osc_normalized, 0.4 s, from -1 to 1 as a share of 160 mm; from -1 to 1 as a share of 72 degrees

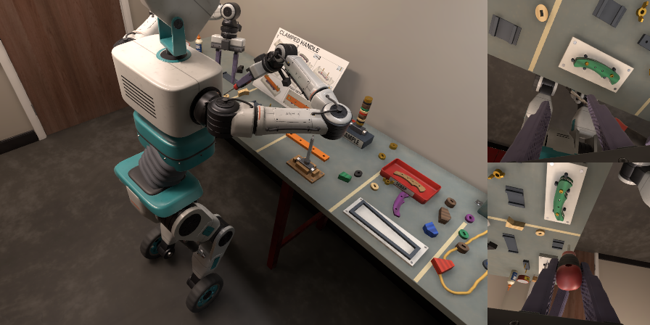R 385 8 222, 0 70 -71, -100 0 0, 33. L 393 125 181, -22 -13 -97, 50 -87 0, 56. Base. Camera -446 -780 889, 53 49 -70, 71 -71 5

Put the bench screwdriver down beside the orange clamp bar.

[-0.003, 0.001, -0.001, 0.005, -0.003, 0.004, 1.00, -0.043, -0.122, 0.207, -0.141, 0.129, 0.436, 0.12, 0.000, 0.000, 0.000]
